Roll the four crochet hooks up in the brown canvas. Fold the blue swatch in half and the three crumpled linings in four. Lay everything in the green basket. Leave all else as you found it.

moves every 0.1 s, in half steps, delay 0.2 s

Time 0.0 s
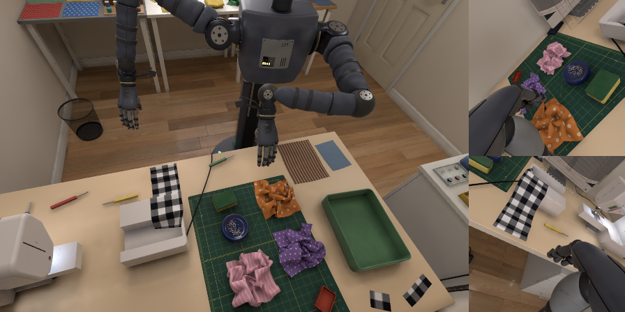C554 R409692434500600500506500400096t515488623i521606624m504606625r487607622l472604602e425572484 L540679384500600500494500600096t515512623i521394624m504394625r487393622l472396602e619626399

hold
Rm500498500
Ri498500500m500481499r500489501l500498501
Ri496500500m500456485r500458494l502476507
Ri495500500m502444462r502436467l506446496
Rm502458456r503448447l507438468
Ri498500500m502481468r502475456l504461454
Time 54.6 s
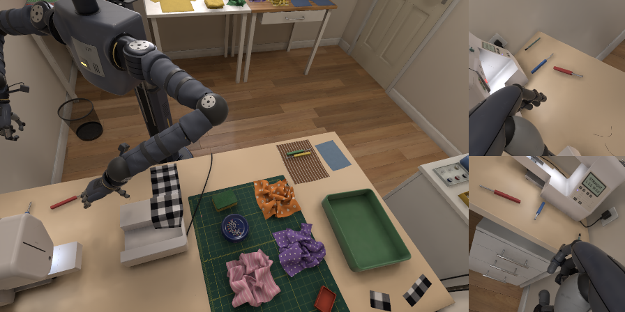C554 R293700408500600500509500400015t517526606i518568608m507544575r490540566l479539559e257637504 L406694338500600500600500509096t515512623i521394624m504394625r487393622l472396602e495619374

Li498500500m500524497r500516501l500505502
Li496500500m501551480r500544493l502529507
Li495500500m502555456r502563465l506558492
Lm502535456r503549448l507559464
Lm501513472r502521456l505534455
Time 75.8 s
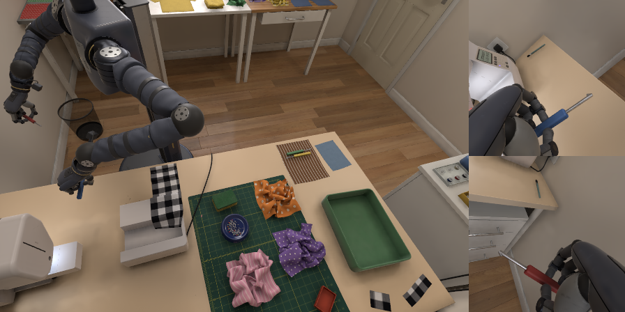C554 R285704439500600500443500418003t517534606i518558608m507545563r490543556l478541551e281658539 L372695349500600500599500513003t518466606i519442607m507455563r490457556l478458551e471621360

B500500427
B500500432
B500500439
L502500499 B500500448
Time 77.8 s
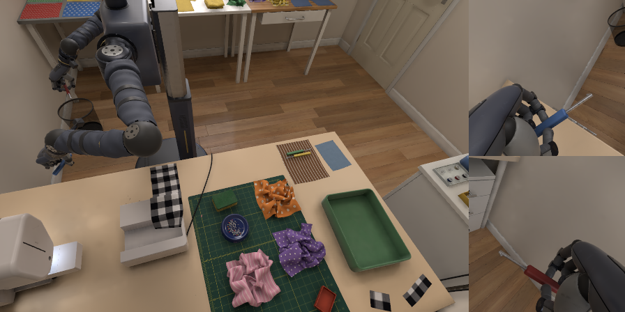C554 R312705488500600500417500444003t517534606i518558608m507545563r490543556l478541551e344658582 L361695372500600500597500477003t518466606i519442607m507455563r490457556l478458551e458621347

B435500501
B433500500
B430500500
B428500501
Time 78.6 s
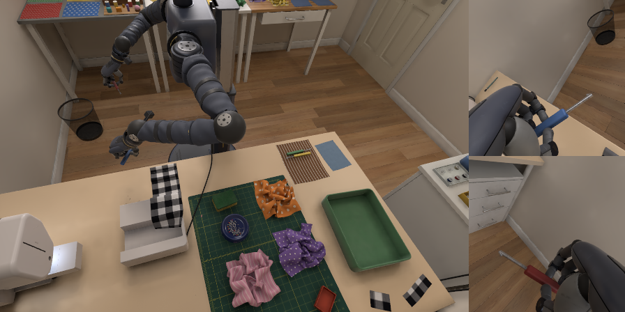C554 R369704502500600500417500444003t517534606i518558608m507545563r490543556l478541551e401658596 L419695386500600500597500477003t518466606i519442607m507455563r490457556l478458551e516621361

B427500501
B428500501
B430500501
B433500500
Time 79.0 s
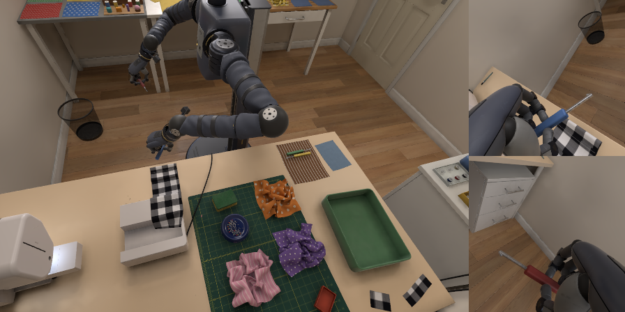C554 R396704509500600500417500444003t517534606i518558608m507545563r490543556l478541551e424658602 L446695393500600500597500477003t518466606i519442607m507455563r490457556l478458551e539621367

B436500500
B439500501
B443500501
B448500501
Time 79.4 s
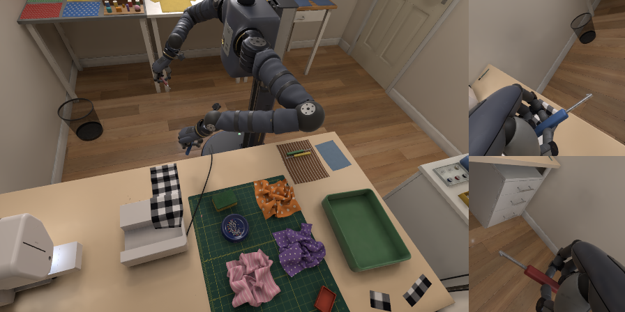C554 R427704516500600500417500444003t517534606i518558608m507545563r490543556l478541551e458658611 L477695401500600500597500477003t518466606i519442607m507455563r490457556l478458551e574621376

B453500500
B458500500
Rt501503499i501495497 B463500500
B468500501
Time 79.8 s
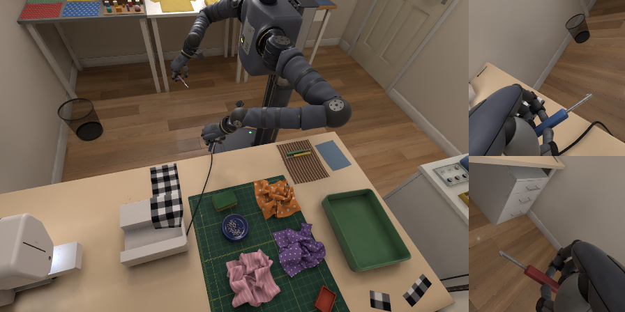C554 R447704521500600500417500444003t517534606i518558608m507545563r490543556l478541551e478658616 L498695406500600500597500477003t518466606i519442607m507455563r490457556l478458551e594621382

B474500501
B481500500
B488500500
B494500500
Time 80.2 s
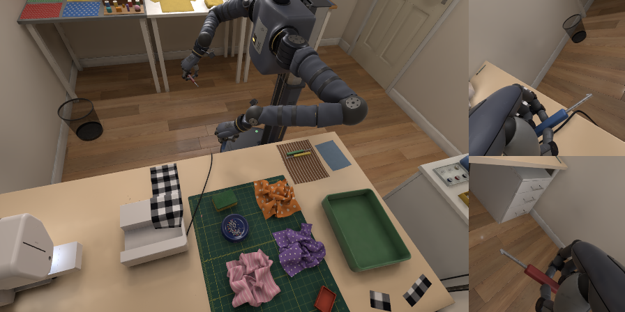C554 R459704524499600500418499443003t518533607i518557607m507545563r490543556l478541551e489658619 L509695409500600500597500478003t518466606i519442607m507455563r490457556l478458551e606621385

B498500502
B500500506
B500500513
B500500521
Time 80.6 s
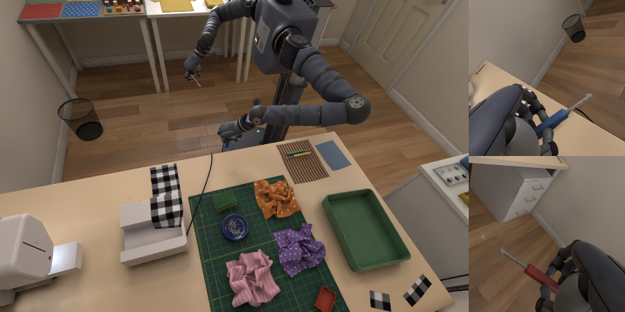C554 R460705524500600500418500443003t518533607i518557607m507545563r490543556l478541551e490658619 L511695409500600500598500478003t518466606i519442607m507455563r490457556l478458551e608621385

B500500528
B500500534
R499500498 B500500540
L502500499 B500500546
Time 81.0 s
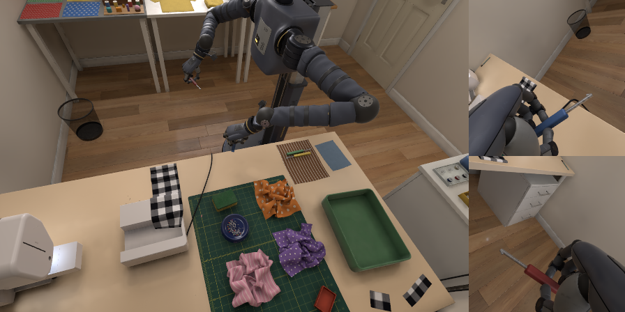C554 R460704515500600500423500437003t518533607i518557607m507545563r490543556l478541551e483658612 L520695404500600500599500486003t518466606i519442607m507455563r490457556l478458551e618621388

B500500551
B500500557
R502500499 B500500562
B500500567
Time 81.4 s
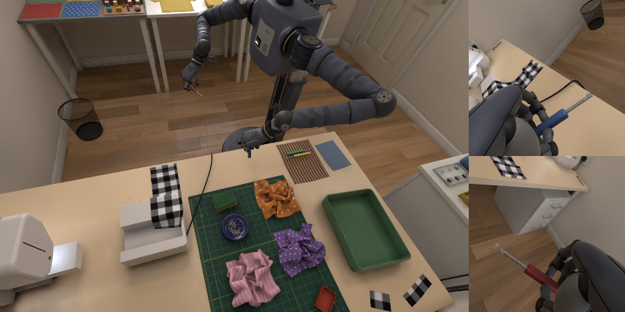C554 R461705498500600500433500426003t518533607i518557607m507545563r490543556l478541551e469658597 L538695398500600500600500501003t518466606i519442607m507455563r490457556l478458551e637621397

B500500571
B500500574
R502498499 B500500577
B500500580
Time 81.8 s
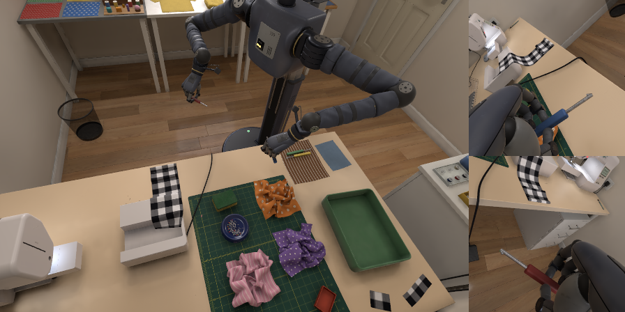C554 R468705475500600500450500413003t518533607i518557607m507545563r490543556l478541551e455658574 L563695393500600500598500522003t518466606i519442607m507455563r490457556l478458551e661621413

B500500583
R500500500 L503500501 B500500584
B500500585
B500500586
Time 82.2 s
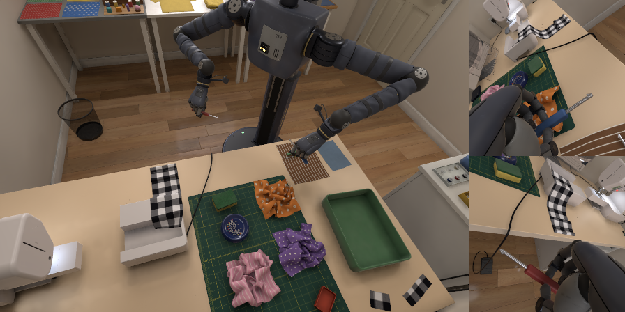C554 R480704454500600500470500405003t518533607i518557607m507545563r490543556l478541551e447659551 L590695394500600500591500542003t518466606i519442607m507455563r490457556l478458551e678621431

B500500587
B500500586
B500500584
B500500582
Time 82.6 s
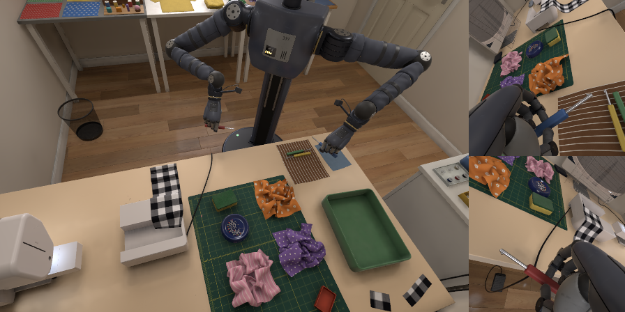C554 R502705430500600500498500400003t518533607i518557607m507545563r490543556l478541551e443659510 L625695404500600500575500566003t518466606i519442607m507455563r490457556l478458551e700621469

B500500581
B500500578
B500500574
B500500570
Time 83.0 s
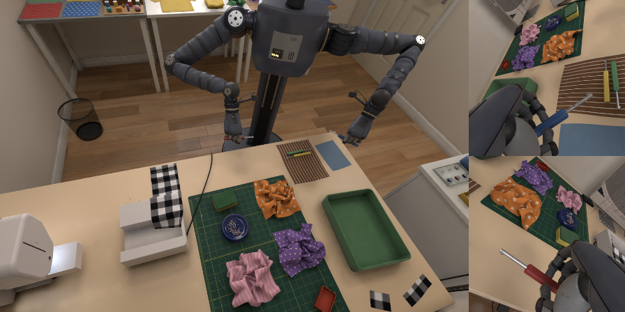C554 R525705415500600500522500402003t518533607i518557607m507545563r490543556l478541551e448659479 L651695420500600500557500582003t518466606i519442607m507455563r490457556l478458551e708621501

L497498499 B500500566
B500500562
B500500557
R498500501 B500500551
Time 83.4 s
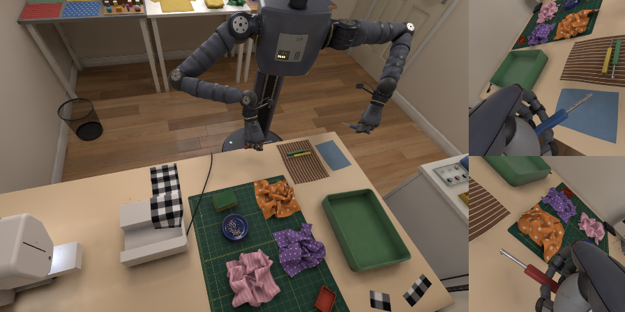C554 R546704408500600500541500409003t518533607i518557607m507545563r490543556l478541551e458659455 L668695438500600500539500592003t518466606i519442607m507455563r490457556l478458551e709621529

L500500500 B500500545
B500500539
B500500533
B500500527
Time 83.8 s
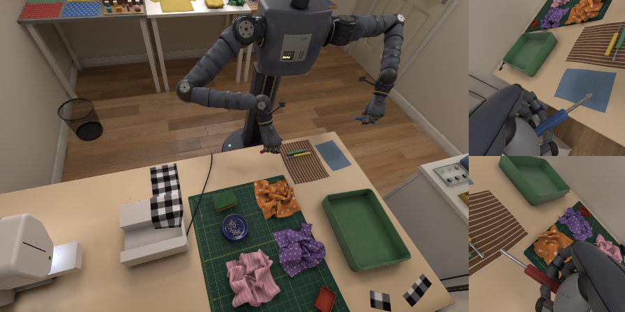C554 R562705405500600500554500416003t518533607i518557607m507545563r490543556l478541551e468659440 L678695452500600500526500597003t518466606i519442607m507455563r490457556l478458551e706621548

L499500498 B500500520
R497500499 B500500513
B500500506
hold
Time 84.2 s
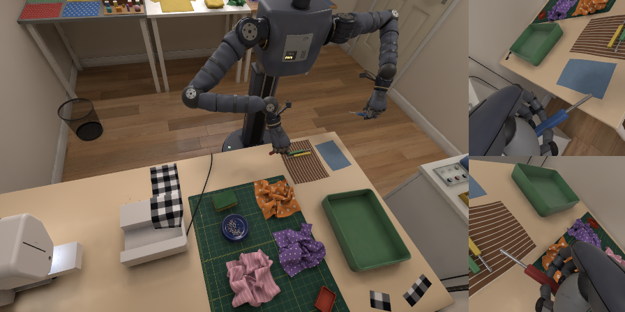C554 R569705405500600500559500419003t518533607i518557607m507545563r490543556l478541551e473658433 L682695459500600500520500598003t518466606i519442607m507455563r490457556l478458551e704621556

hold
R507500505500502500500 L496502497
R516502510500504500500 L493504495500498500500
R528506515500506500500 L489506492
R539512518500510500500 L487506489500496500500
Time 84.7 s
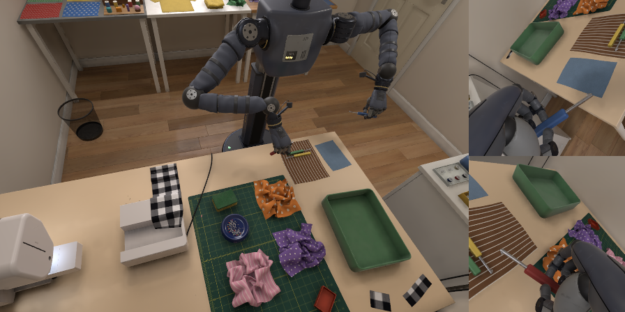C554 R569705405500600500559500419003t518533607i518557607m507545563r490543556l478541551e474659433 L682695459500600500519500598003t518466606i519442607m507455563r490457556l478458551e704621556

R547516525500512500500 L483508484500494500500
R554522530500514500500 L480512483500494500500
R555528532500516500500 L477512482500494500500
R552530531500516500500 L477512482500494500500
